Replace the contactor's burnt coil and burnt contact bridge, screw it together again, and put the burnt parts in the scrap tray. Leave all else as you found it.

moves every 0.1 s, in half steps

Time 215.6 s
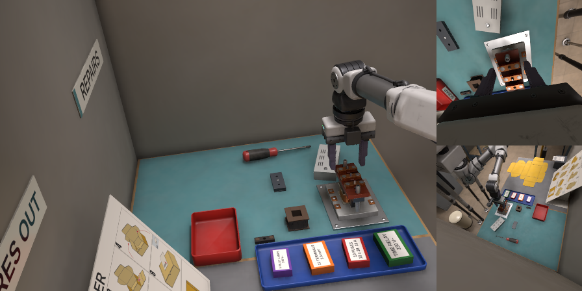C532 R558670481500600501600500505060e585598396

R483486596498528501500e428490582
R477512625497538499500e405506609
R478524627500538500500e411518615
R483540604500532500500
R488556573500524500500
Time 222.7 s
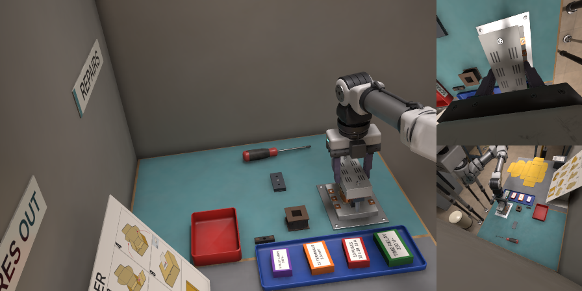C532 R559674472500600500600500506058e590607388

hold
hold
hold
hold
hold
hold
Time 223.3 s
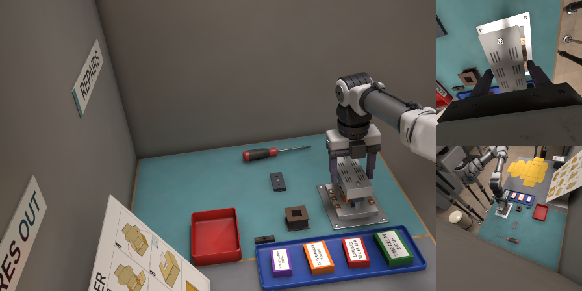C532 R559675472500600500600500506074e590607388

R500476500
R499452503500502500480
R490432509502508499500
R478428524502516499500e486472521
R451446551504536499500
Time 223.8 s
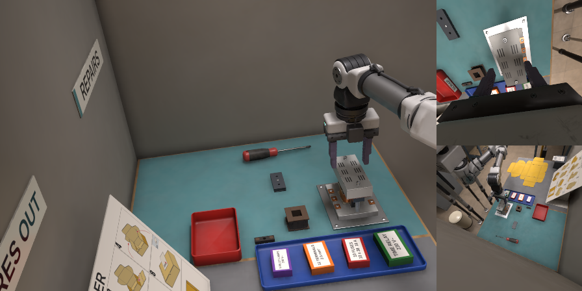C532 R557664473500600501600500502063e590603389

R427474580506554500500
R413494595510562497500
R411500596510564497500
R413500595510566497500e419530594
R413502595508566498500e426526602
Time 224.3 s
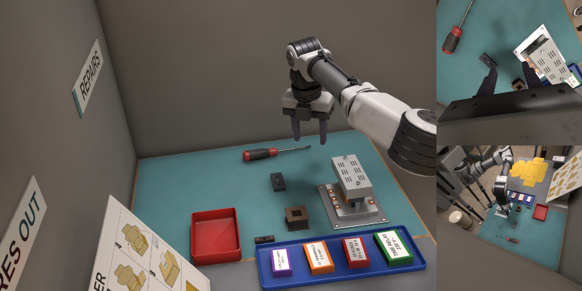C532 R536659496505600507587499450054e568609409

R413502595507566496500e433526610
R413504595507564496500e440528618
R414510593506564494500e448530626
R420524589506562494500e458528631
R428554578504554494500
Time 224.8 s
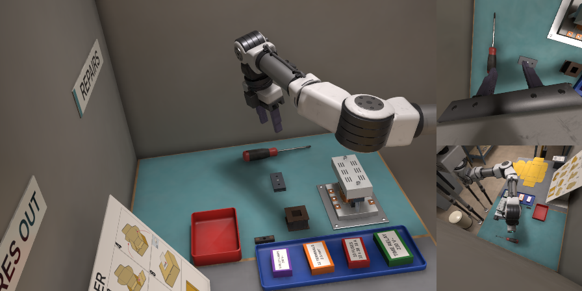C532 R515661520516598507546499411054e553616441

R440582561503544497500
R455592544501534497500
R468588531500524500500
R481568519500514500500
R488550508e500516519
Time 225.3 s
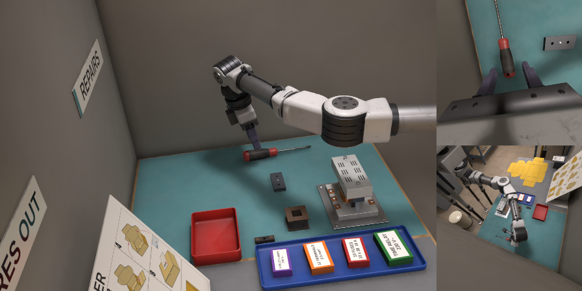C532 R504679531521598504520500402054e550628461

R494526502501502502500e499504504
hold
hold
hold
R495520504500502500492
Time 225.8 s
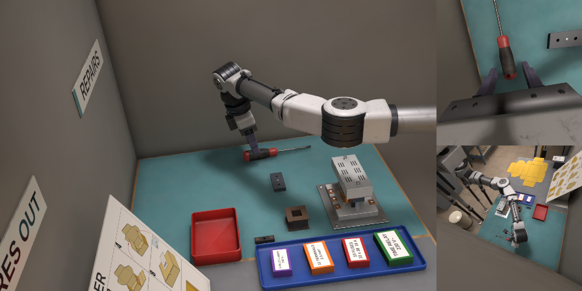C532 R503684532520598504518500402054e550628461

R493538504
R495546504500502500500
R498538501
R500522500
hold
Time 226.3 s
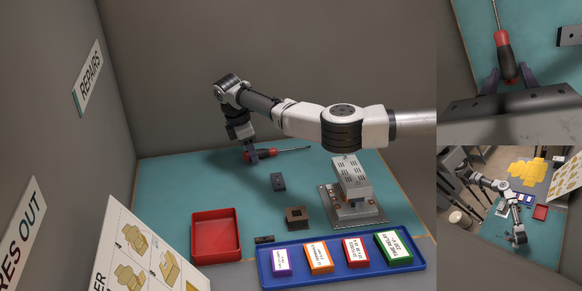C532 R503693533520598503517500401046e550633463

hold
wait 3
R500502500
R500506500
R500512500
R500512500
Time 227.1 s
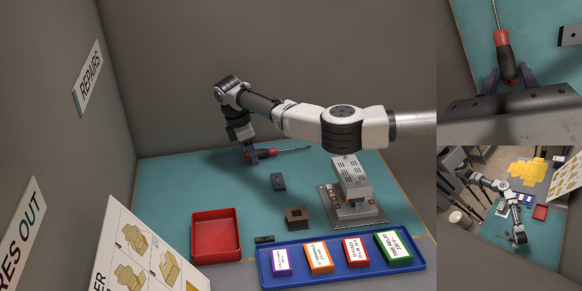C532 R502694533520598503517500401046e550634463

R500510500
R500500500
hold
hold
hold
hold
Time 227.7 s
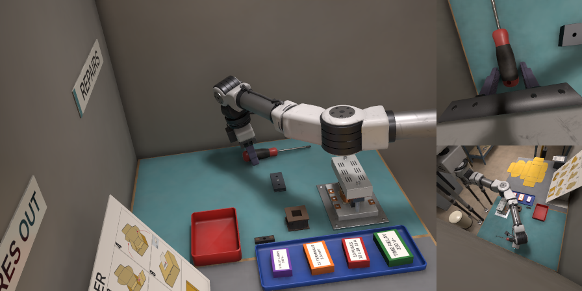C532 R502694533520598503517500401046e550634463

hold
R500500500500500500494
R500498500
hold
R500500500500500500495
R500500500
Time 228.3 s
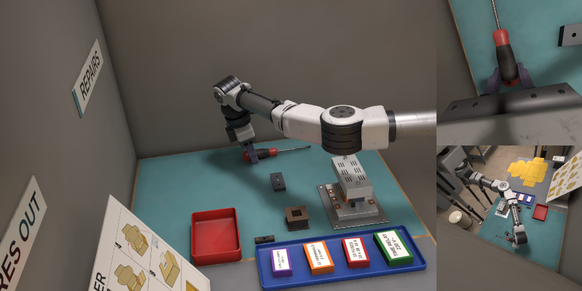C532 R503694533520598503517500401035e550634463

R500500500500500500495
hold
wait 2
R499476498500500500495
R497450497499502504500
R485422486497502518504
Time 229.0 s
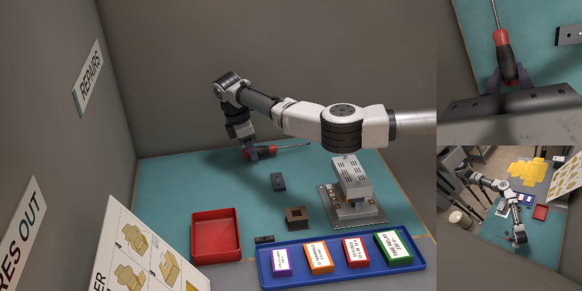C532 R502689532519598503517500401033e550632462

R474408471495502531500e502436455
R461400450492504547500e509422430
R454402435491506557500e516422413
R450408424493508561500e524428404
R448420416493508557500e530438404
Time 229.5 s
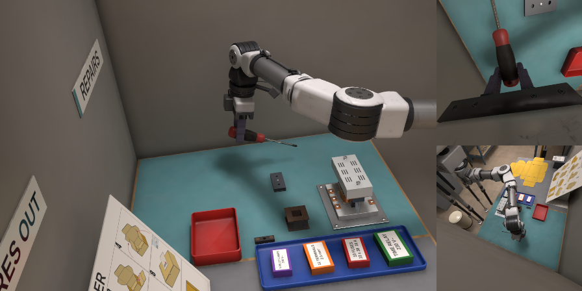C532 R492665519477597497512500401033e553614444

R441440410494508546500e530460412
R435462410496508533500e527482426
R442498426500506519500e516504446
R456528449501504508500
R477544476
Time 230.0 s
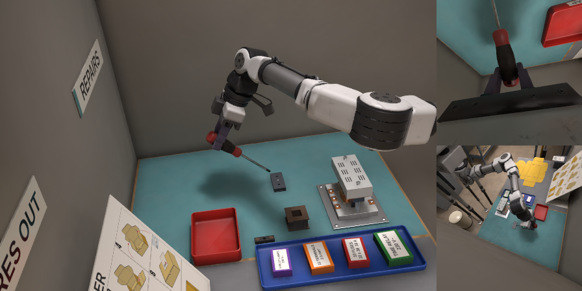C532 R478659500452588497506500400033e559610428

R493540492
R500522500
hold
hold
hold
R504502501500500500507
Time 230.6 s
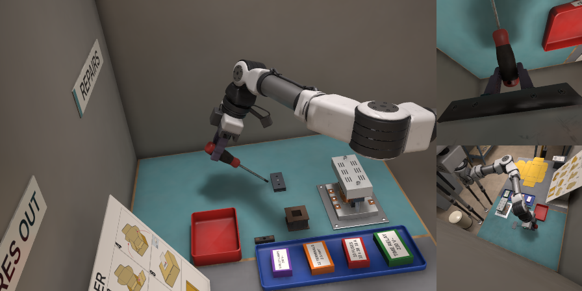C532 R477665499452588497506500400033e558613427

R509502501
R513504500
R513502500
R511502501
R511500501
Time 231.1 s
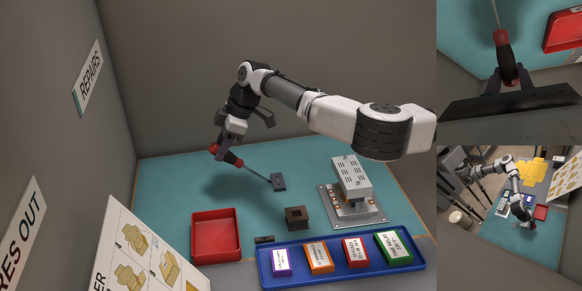C532 R480666499452588497506500400033e559614425

R513496500499500496500
R515488501499500492500
R526480502501500485507e503482503
R535472503502500480500
R543466503501500479500
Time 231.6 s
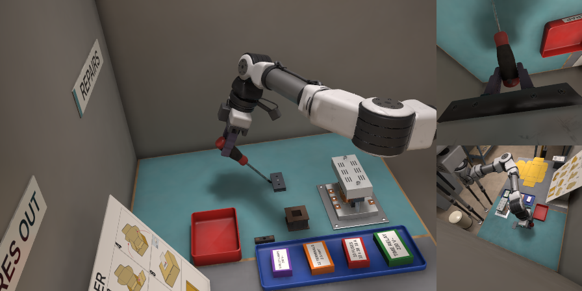C532 R485662499460592498506500400033e559611426

R547466504501500477500
R553470502500500475500
R556474503502500474500
R558478502502500474500e504488499
R558480502502500474500
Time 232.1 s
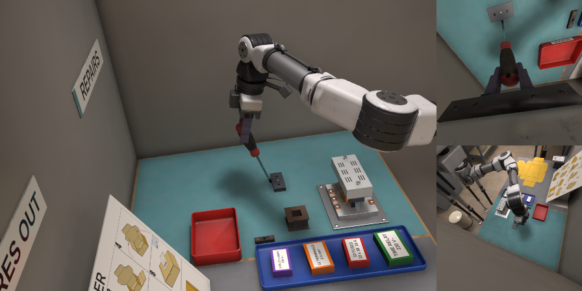C532 R499655500480598499506500400032e560608426

R558484504500500475500
R558488504501500477500
R549494503502500480500
R536496501501500485500
R519498500501500489500
